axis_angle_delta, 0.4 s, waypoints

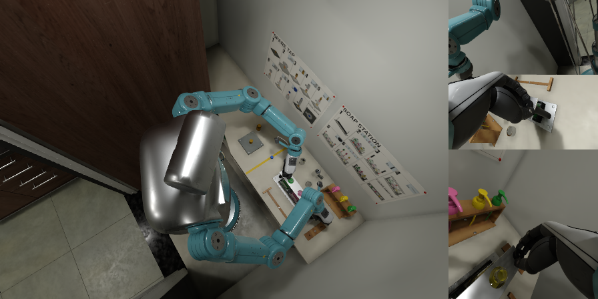R 542 -223 986, 0 0 -100, 59 -81 0, 15, tips 12 32 124, 24 62 125, 6 62 125. L 444 22 986, 0 0 -100, 25 97 0, 15, tips 18 -32 124, 24 -64 126, 5 -61 125. Base. Camera 102 -235 2169, 4 34 -94, 98 -18 -2

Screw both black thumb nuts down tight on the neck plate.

right position: -0.1 0.1 0.0; rotation: 0.00 0.03 -1.00 18.3; gripper: 0.0; thumb: 0.7 2.1 -0.8; index: -0.2 -1.1 -0.3; middle: -0.1 -1.3 -0.5
left position: 0.0 0.1 0.0; rotation: 0.00 -0.01 -1.00 18.5; gripper: 0.1; thumb: -0.3 -1.8 -0.7; index: -0.2 1.2 -0.4; middle: 0.1 0.9 -0.4
base: 0.0 0.0 0.0
